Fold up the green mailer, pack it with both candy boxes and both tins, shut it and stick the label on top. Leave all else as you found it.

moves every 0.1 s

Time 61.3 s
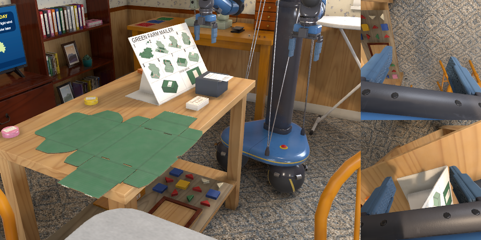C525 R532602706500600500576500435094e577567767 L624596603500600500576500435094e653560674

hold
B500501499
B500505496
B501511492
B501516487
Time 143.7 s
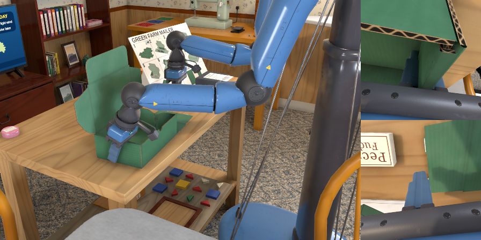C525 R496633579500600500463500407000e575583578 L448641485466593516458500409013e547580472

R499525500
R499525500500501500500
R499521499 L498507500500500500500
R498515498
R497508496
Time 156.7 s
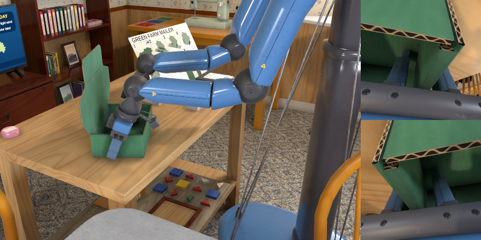C525 R449640551463593502495500400038e548576570 L447640492463593502495500400038e547580476

R509472499500500497500 L510470499500500497500
R513460499500500496500 L514457499499500496500
R516455502500500496500 L518452503499503496532
R521460515500503497500 L525459520500515497500
R526470531500505499500 L532472539501527499500
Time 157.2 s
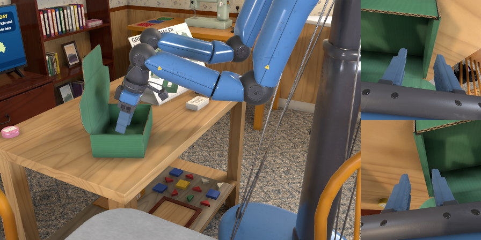C525 R458619556468595502493500400038e552578571 L457618497469595507480501402055e550581476

R529486545500507500500 L536485553502534500500
R530498553500508501500 L537495559502537501500
R530504556501508501500 L538501561503538501500
R530504556502508501500 L537503561504538501500
R530505556502509502500 L537505560504538501500
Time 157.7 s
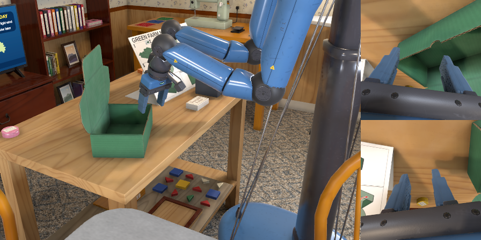C525 R474618585466594508478500402038e569583578 L477616529480593530422503437070e558582478

R530505556502509502500 L538506560504538501500
R530505555502509501500 L538509560505538501500
R528504552502509501500 L538512560505538501500
R523503542502507502500 L537515559505538500500
R517502531502505501500 L536516558506537500500
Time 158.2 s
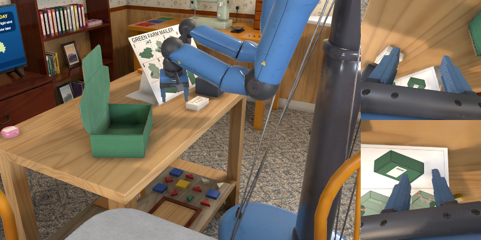C525 R488620611465592515464502407038e582584578 L497623561505590543400504504070e556581485

R509501516 L536516557506537500500
R502501505 L534515553506535501500
L528512543505529501500
L521509531504520500500
L511505517502511500500
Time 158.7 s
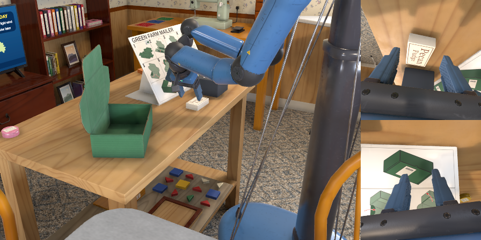C525 R489620614465592517463503407038e583584578 L511629584527587542415500553070e548576499

hold
L501499500
hold
L500500500
hold
R501499500
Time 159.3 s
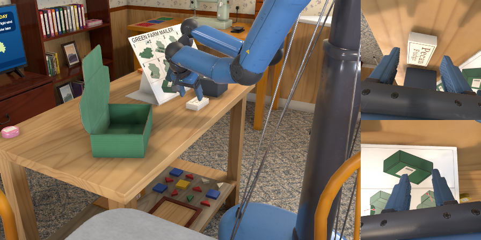C525 R489620614465592517463503407038e583584578 L511629585527587542416500554070e548575500

R502499500
hold
R501500500
hold
hold
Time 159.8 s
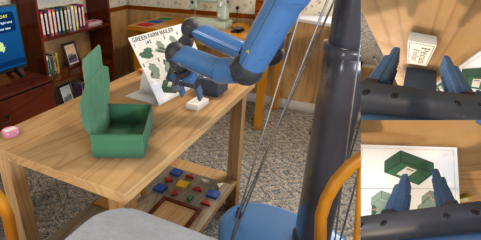C525 R490620614465592517463503407038e584584578 L511629585527587542416500554070e548575500

L505508507
L511516514501500500500
L513519518
L512519517
L510516514
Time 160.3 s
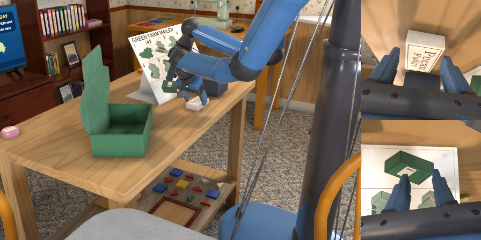C525 R490620614465592517463503407038e584584578 L517638592527586542416500554070e548574504

L507512511
L504507506
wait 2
L500499500500500500497
L500499500500500500496
hold
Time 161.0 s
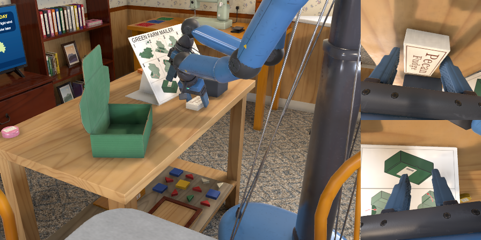C525 R490620614465592517463503407038e584584578 L518641595527586543416500554070e548573506

hold
hold
L500500500500500500497
hold
L500500500500500500497
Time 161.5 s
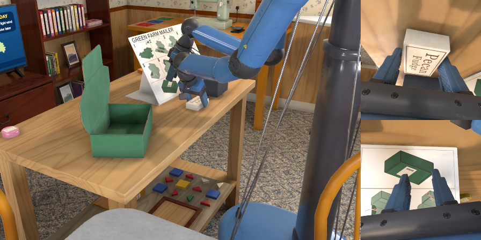C525 R490620614465592517463503407038e584584578 L518641595527586542416500554060e548573506

hold
L500500500500500500497
hold
L500499500500500500497
hold
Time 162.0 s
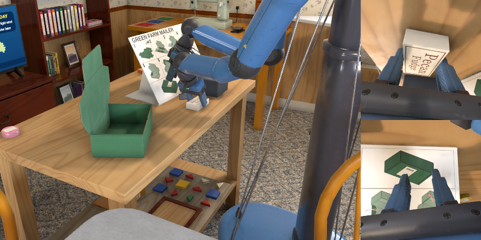C525 R490620614465592517463503407038e584584578 L518641595527586542416500554054e548572507

L500499500500500500497
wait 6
L502498499
hold
hold
R501499502500501501500 L500496500
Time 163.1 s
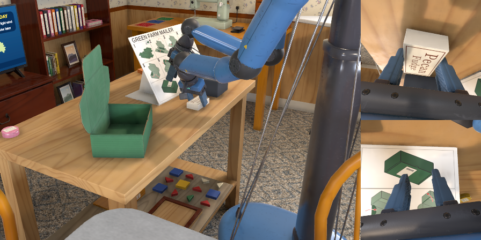C525 R490620614465592517463503407038e584584578 L519640595527586542416500554054e548573506

R506496512500504501500 L500483500
R512493524500508502500 L498470497500499500500
R517490535499512503500 L487464485501496500500
R521487543499514504500 L475465472501494500500
R523486546500515505500 L465471463501492500500
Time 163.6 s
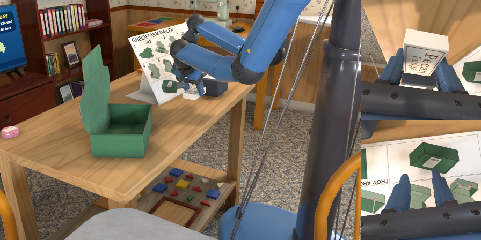C525 R497616629464591521448499415038e584584577 L513626588524586545413499550054e549575500

R522487544501515504500 L458476458500491500500
R517490535501512503500 L456479456499490500500
R512493525500508502500 L455480457500490501500
R507496513500504501500 L454482457500490501500
R502498504 L454485456500490501500
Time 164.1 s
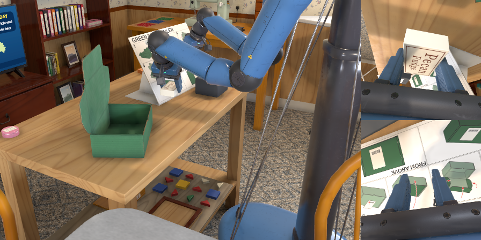C525 R505611645464589528433496426038e583584578 L489614565515586548405498533054e545577491

L453490455500490501500
L453496454500489500500
R500500500 L453504455501489500500
L456513458501489500500
L469531468499490499500
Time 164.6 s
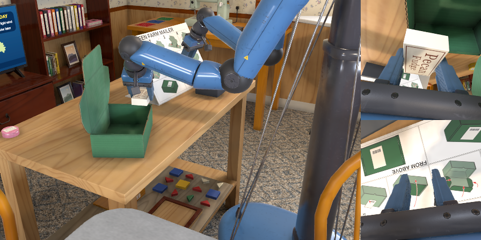C525 R505611645464589528433496426038e583584578 L464614540505586552401498513054e536575484

L483546479498492498500
L493549489498495498500
L498543497
L500533500
L500521500
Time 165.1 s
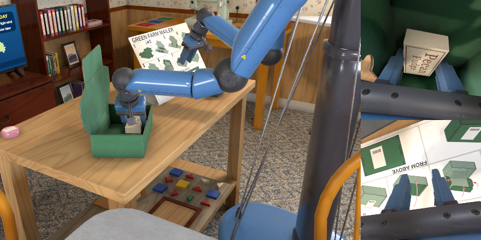C525 R505611645464589528433496426038e583584578 L460637534503586550400501505054e534574483

L500510500
L501503500500499501507
hold
L501499500500500500500
hold
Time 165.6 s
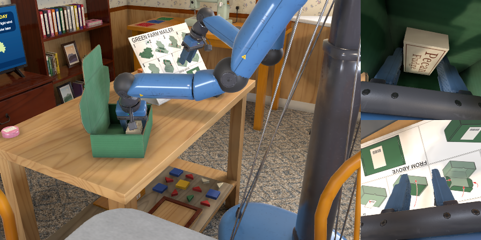C525 R505611645464589528433496426038e583584578 L460639534502586550400500504061e534574483

hold
hold
L500498500
L500487500
L500473500
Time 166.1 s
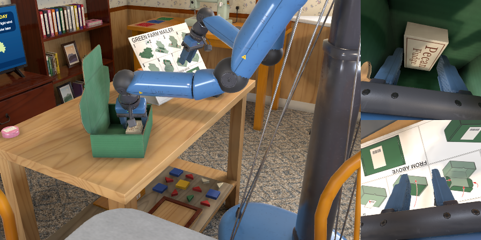C525 R505611645464589528433496426038e583584578 L460635534502586550400500504061e534574483

L500461500
L503457498498501500500
L518464489490505503500
L535476479482509506500
L546489474477512508500
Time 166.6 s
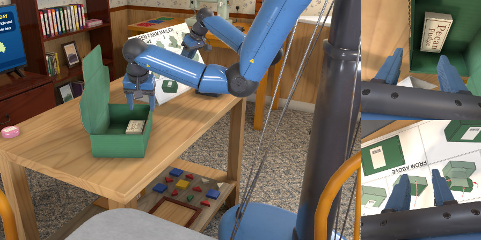C525 R505611645464589528433496426038e583584578 L470617528500594533401495514061e541577482

L550501471475512509500
L550510471476512509500
L545514472477511507500
L535514477481509505500
L524512484487506503500
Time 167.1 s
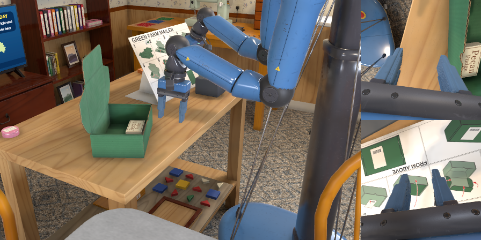C525 R505611645464589528433496426038e583584578 L493623514489599494407492535061e564583477

L513507491493503501500
hold
hold
hold
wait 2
L501501501
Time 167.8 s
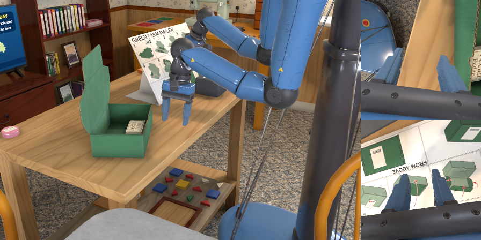C525 R505611645464589528433496426038e583584578 L495624513489599491407493537061e566583475

hold
hold
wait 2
B498498502
B494496504
B491494506
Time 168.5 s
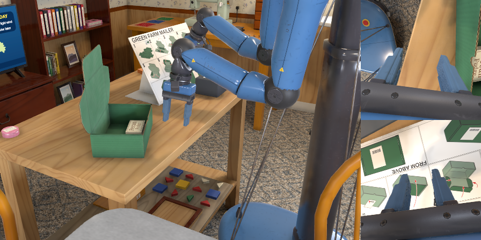C525 R505611645464589528434497425038e584584579 L496624513489599491407493537061e568583476

B488492508
B485489511
B482487512
B480485514
B477483516
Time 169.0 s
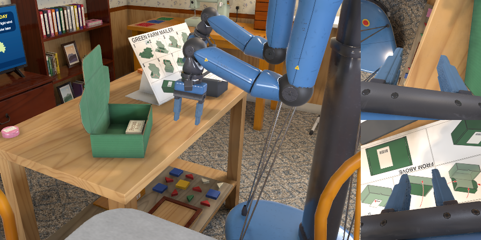C525 R509611647463589527437496423038e590584583 L506624515489599490406493533061e579583480

B475482518
B473480519
B470478521
B467476523
B466475524
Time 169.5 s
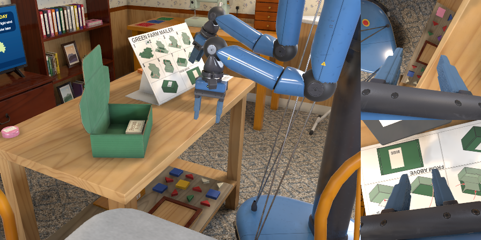C525 R516611650461589524443496418038e602584593 L523624518490599490403493525061e599583490

B464473525
B462472527
B461471528
B460470529
B458468530
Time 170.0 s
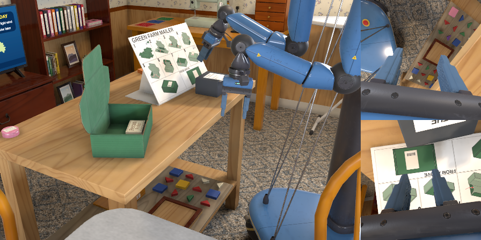C525 R526611656458589519452496413038e617584608 L546624525491599489401493515061e624583504

B456467531
B456467531
B455467532
B454466533
B454465533
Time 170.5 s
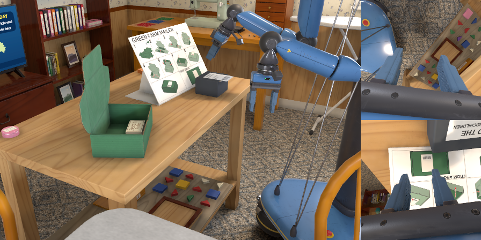C525 R536611663456589514463496407038e632584627 L572624536493599488400493503061e652583525

B454465532
B454466532
B455466532
B455466533
B455466532
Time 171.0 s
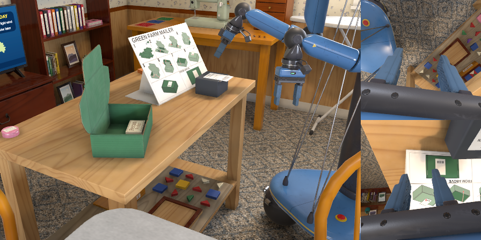C525 R545611672455589508475496403038e645584648 L597624550494599487401493490061e678583550

B455467532
B457468531
B458468530
B459469529
B460470528
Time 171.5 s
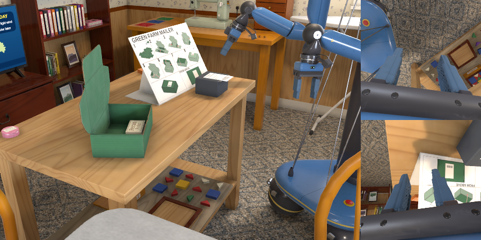C525 R553611681454589503486496401038e655584669 L619624567496599486403493479061e699583575

B462472527
B464473526
B466475524
B467476523
B469478521
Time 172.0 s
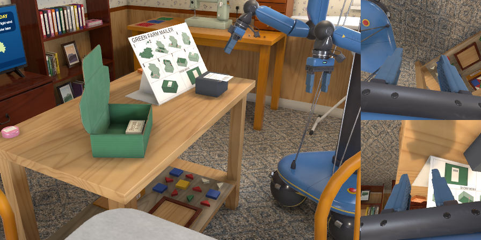C525 R558611690454589499496496400038e661584688 L635624582497599486405493469061e714583599

B472480520
B475481518
L500500499 B477483516
B479485514
B482488513
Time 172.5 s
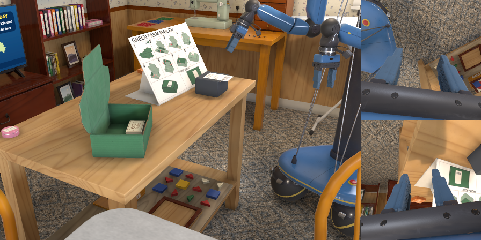C525 R561611696454589495503496400038e664584701 L645624594498599486407493463061e723583615

B485489511
B488491508
B491493506
B494496504
B497498502
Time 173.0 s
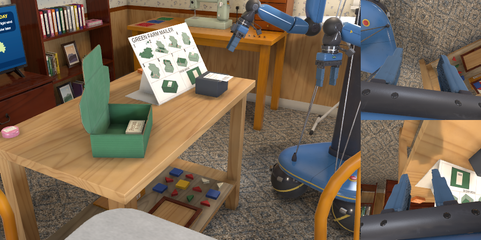C525 R562611699454589494506496400038e665584707 L649624599499599485409493460061e727583623

hold
B500498501
B500496502
B499493502
B499491502
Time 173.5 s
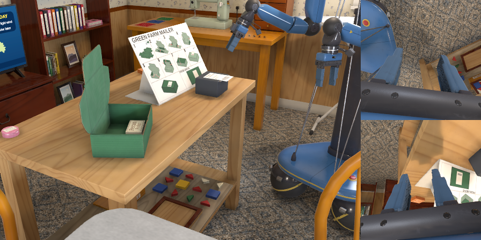C525 R562611699454589494506496400038e664584708 L649624600499599486409493460061e726583625

B499489503
B499487504
B499484505
B499482505
B499481506
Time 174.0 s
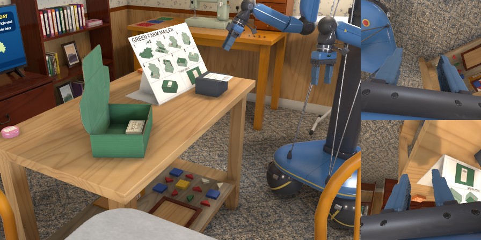C525 R557611703454589493508496400038e659584713 L646624605499599486409493458061e722583631

B499479507
B499476507
B498474507
B498473508
B498471509
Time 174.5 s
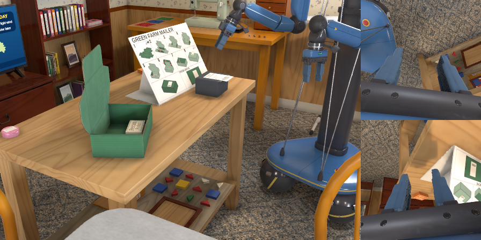C525 R548611709455589492511496401038e650584722 L640624614499599486411493456061e715583642

B498469510
B498467510
B498465510
B498463511
B498461512
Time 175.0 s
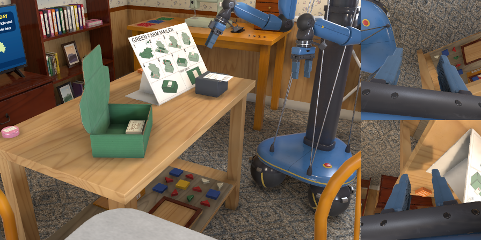C525 R535611718455589490515496401038e637584735 L631624626500599486412493452061e705583657

B497459512
B497458512
B497457513
B498455514
B498454514
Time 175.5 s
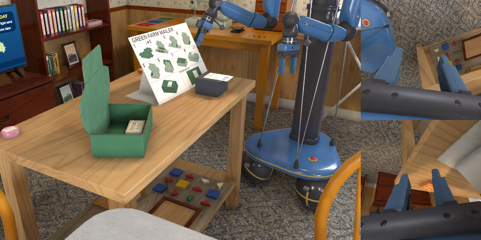C525 R519611727456589488519496402038e619584749 L619624640500599485415493448061e692583675

B497452514
B497451515
B497450515
B497449515
B497447516
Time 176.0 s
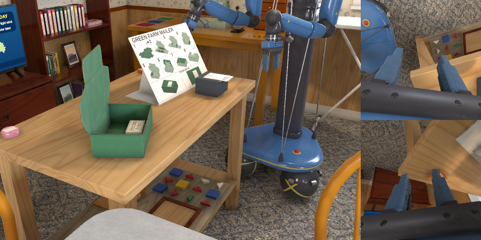C525 R500611738456589485525496403038e599584765 L604624657501599486418493443061e675583695

B497446516
B497445516
B497445516
B497444517
B497443517
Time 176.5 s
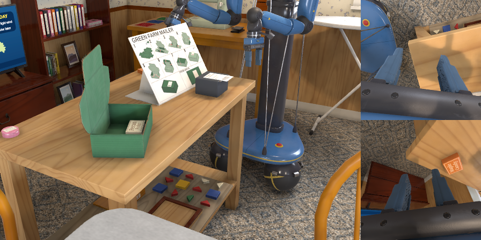C525 R477611748457589483531496405038e574584782 L587624674502599486422493438061e655583717

B497443518
B497442518
B497442517
B497441517
B497441518
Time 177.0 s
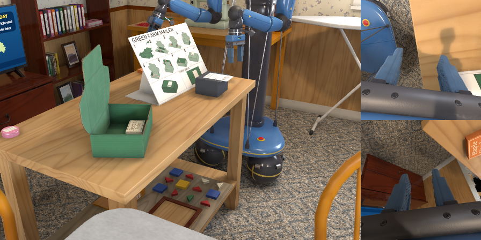C525 R453611757459589480537496407038e548584797 L567624690503599486426493433061e633583738

B496440518
B496440518
B497440518
B497441518
B497441518
